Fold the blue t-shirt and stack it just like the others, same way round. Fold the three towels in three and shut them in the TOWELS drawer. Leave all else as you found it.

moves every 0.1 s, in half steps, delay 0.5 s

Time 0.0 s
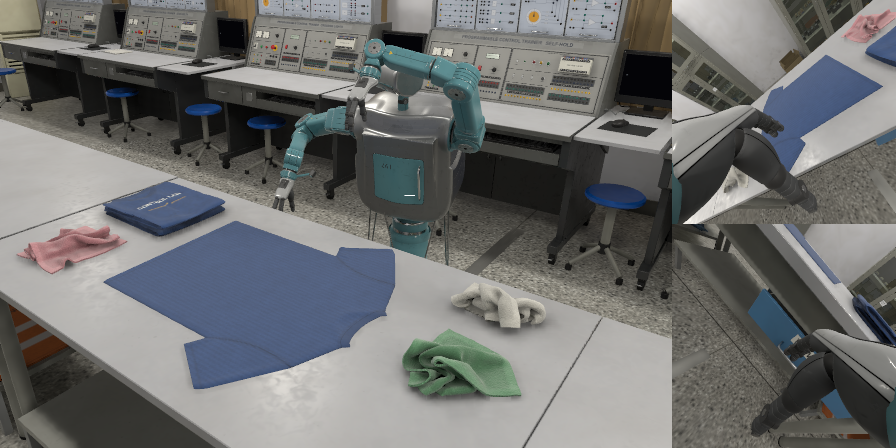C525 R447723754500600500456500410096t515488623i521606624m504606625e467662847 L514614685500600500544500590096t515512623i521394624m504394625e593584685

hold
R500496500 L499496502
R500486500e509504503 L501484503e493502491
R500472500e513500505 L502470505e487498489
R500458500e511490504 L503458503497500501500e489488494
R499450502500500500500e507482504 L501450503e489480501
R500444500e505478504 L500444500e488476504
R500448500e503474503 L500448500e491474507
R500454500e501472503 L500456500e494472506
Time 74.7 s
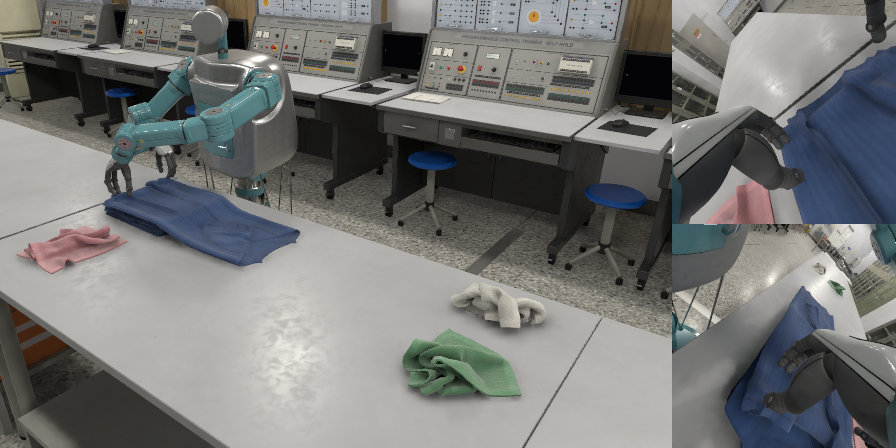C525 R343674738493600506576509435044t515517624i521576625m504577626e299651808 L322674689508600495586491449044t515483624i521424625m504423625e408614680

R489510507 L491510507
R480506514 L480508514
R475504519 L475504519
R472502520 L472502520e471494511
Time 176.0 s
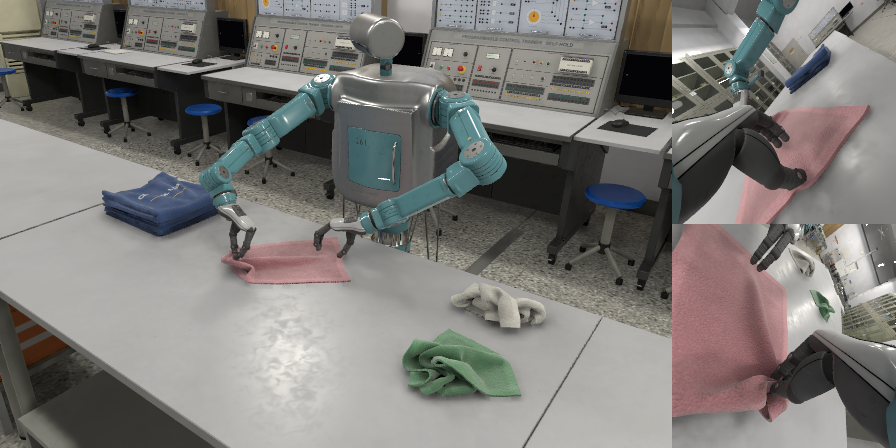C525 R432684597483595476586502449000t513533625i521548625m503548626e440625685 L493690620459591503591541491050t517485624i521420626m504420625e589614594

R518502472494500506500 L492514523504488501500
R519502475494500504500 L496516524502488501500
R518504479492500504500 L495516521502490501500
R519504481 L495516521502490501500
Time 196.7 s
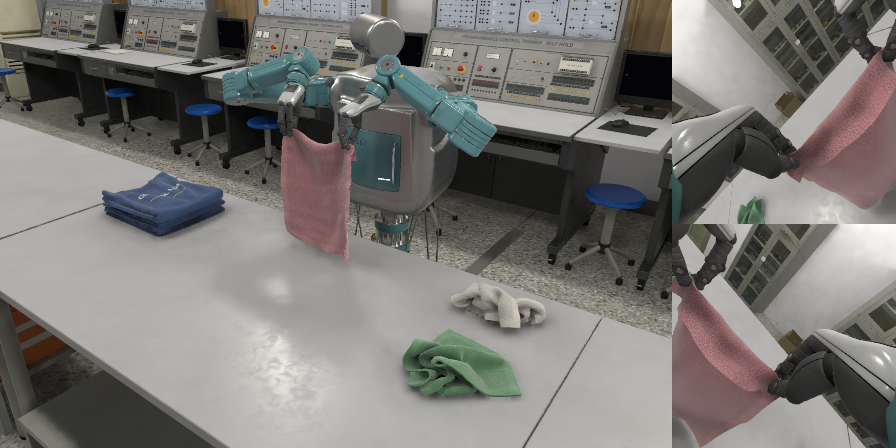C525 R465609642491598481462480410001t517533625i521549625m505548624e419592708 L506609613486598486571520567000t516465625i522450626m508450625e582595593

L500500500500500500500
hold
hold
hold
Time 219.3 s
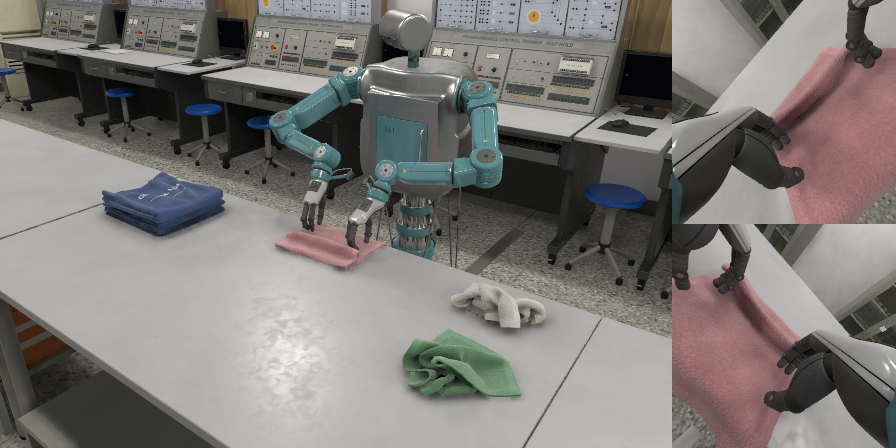C525 R481690662498600496454496411040t515519624i521574626m504574625e452634746 L516690630502600502569498573040t515481624i521426625m504425625e605634637

R509484516489500507500 L514482515489500509500
R512488519487500508500 L517486519488498511500
R514492526484500509500 L522492522485498514500
R519498536480500510500 L531498534479500518500
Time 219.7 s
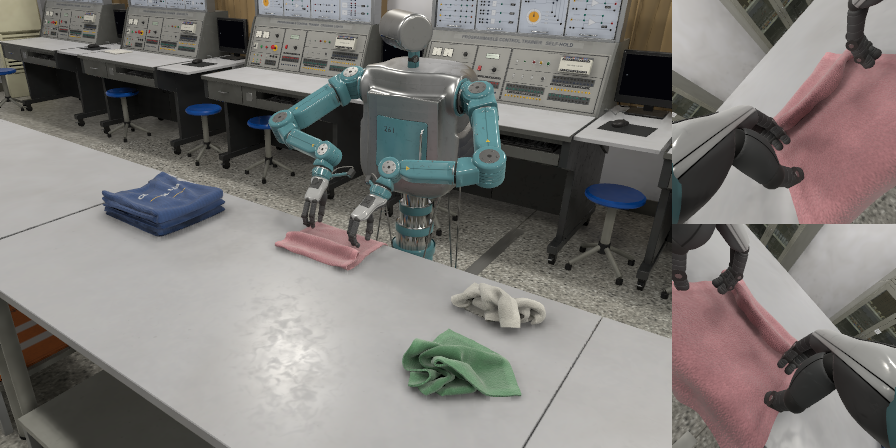C525 R482686663495599490455489412040t515519624i521574626m504574625e451634748 L517686631496600496568506573040t515481624i521426625m504425625e608634637

R527502545474500514500 L538500543475500523500
R532502553469500517500e508532543 L544502551473500524500e549532523
R537504559467500516500e513534543 L545504554472500526500e545532528
R537514559468500514500e519540544 L545514554472500526500e543538534
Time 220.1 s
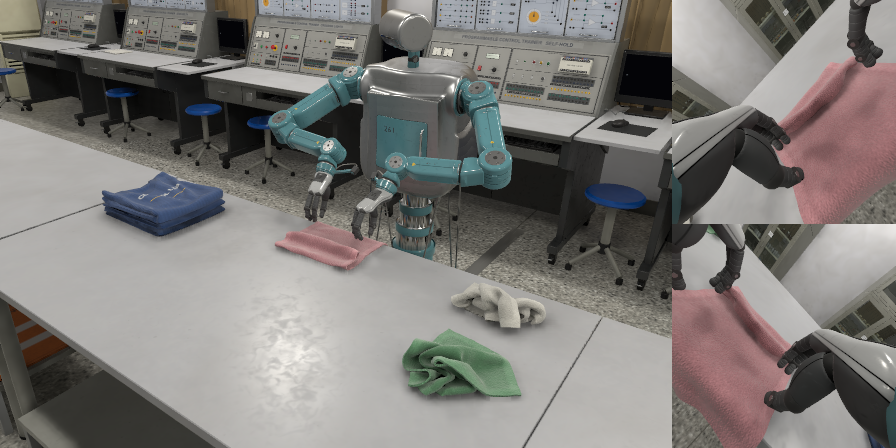C525 R484684666490598481456478413040t515519624i521574626m504574625e450636752 L520684635488598487567517572040t515481624i521426625m504425625e613636637

R537524557469500515500e524544542 L545526554474500525500e539542539
R533534552471500516500 L539536547475500523500
R528540541474500514500 L531540538476500521500
R519540530479500512500 L521538531481500517500
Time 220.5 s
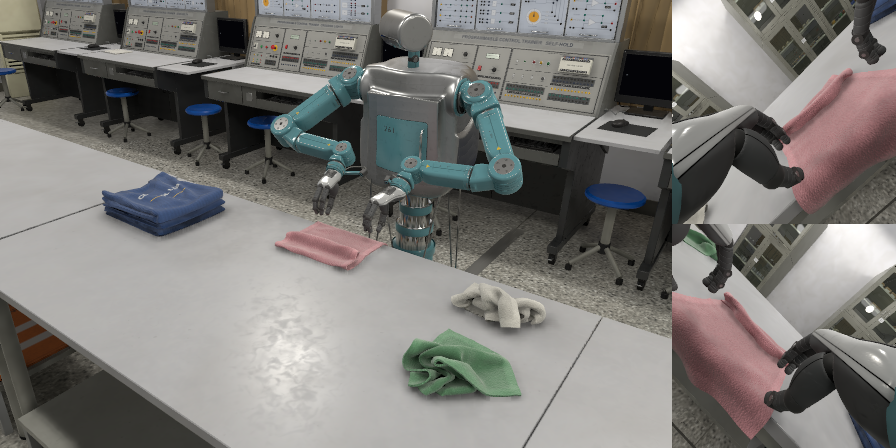C525 R491684678479588458460453421040t515519624i521574626m504574625e452643761 L530684645469589466560546565041t515481624i521426625m504425625e623642643

R512534519484500509500 L516534522485500512500
R508530513487500506500 L510530514489500509500
R506526508490500505500 L507528511491500507500
R504524506492500504500 L506524508494500506500
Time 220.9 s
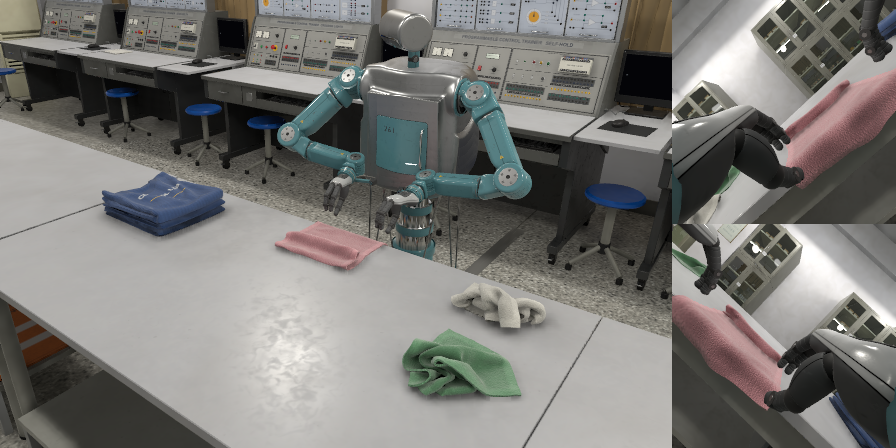C525 R496690687471577443465436432040t515519624i521574626m504574625e458652769 L536690653457577453552564557041t515481624i521426625m504425625e630651651

R502522505492500504500 L505522504494500506500
R503520503492500504500e508508494 L503520503494500504500
R502516501495498502500 L501516503494500504500
R500508500497500501500 L500510500
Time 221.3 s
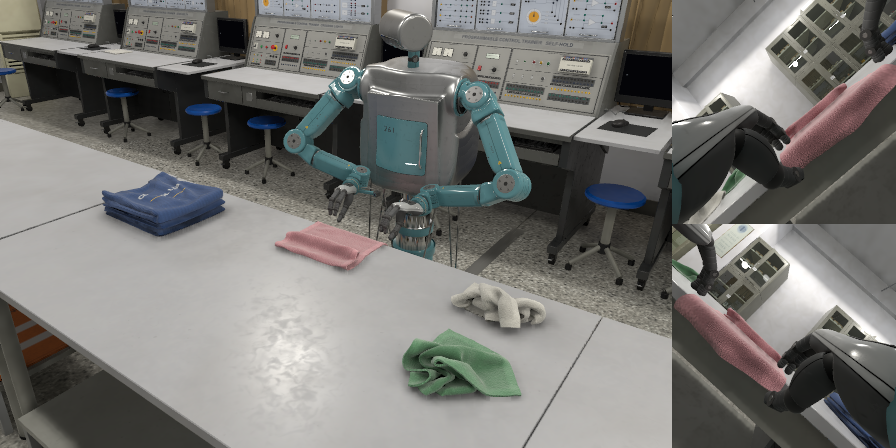C525 R498696690467569436469428439040t515519624i521574626m504574625e462657771 L539696657451569447547572551041t515481624i521426625m504425625e631656656

L500504500
R500500500500500500500
hold
Rt500498500i500502500m500503500 Lt500502500i500498500m500498500
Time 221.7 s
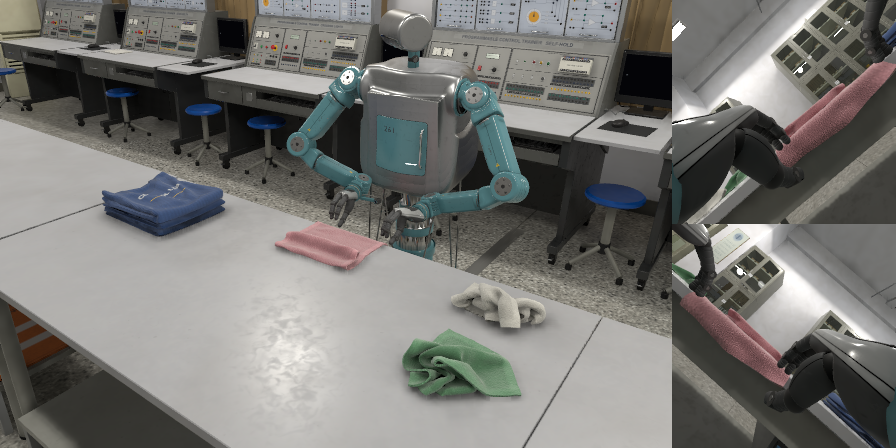C525 R499700691466565432471424442040t515519624i521574626m504574625e465658771 L539700658448564444544577547041t515481624i521426625m504425625e630658658

R498500499497500501500t500492500i500508500m500508500 L501500498499500502500t500508500i500492500m500492500
R496500499495500502500t500487500i500513500m500513500 L499500496497500503500t500513500i500488500m500488500
R494500498492500504500m500510500 L500500494494500506500e492500497
R495500496489500507500 L500500494491502507500i500494500
R493500496487500508500 L498500493488502511500t500502500
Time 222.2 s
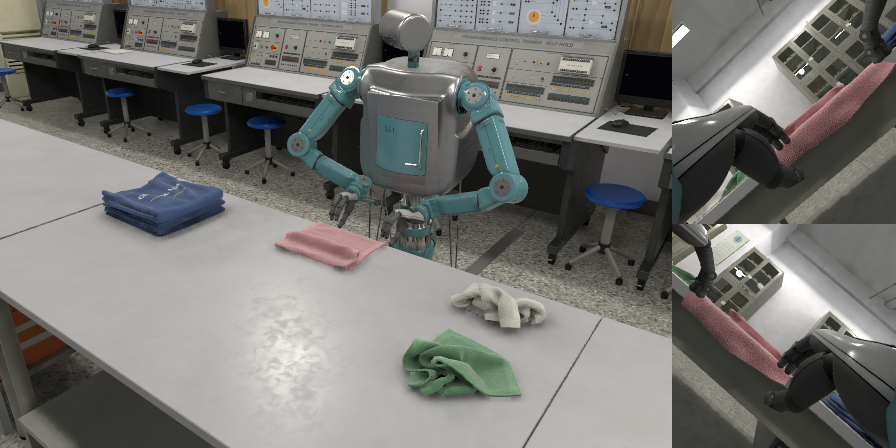C525 R499700691466564432471424443041t515519624i521575626m504575625e465659771 L539701658448564444544577547041t515481624i521425625m504425625e630658659

R491500495485500507500 L499502491488500511500
R491500495485500506500 L501502492490500511500
R493500496488500504500 L501500492490500509500
R494500498492500506500 L500500494494500506500
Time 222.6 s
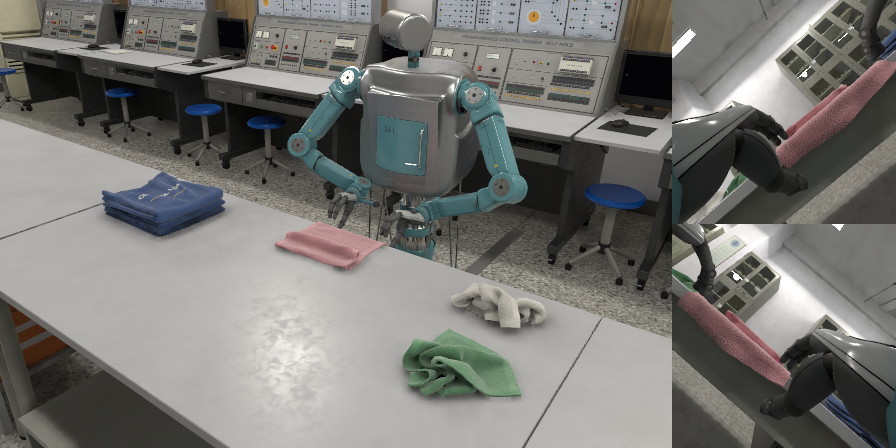C525 R498700690463558428474419448065t515507625i521587626m504587625e465659770 L539700656445558441540581542065t515494625i521413626m504413625e629658658

R496500499494500504500 L499500496496500505500
L499500497497500503500
L500500500
hold
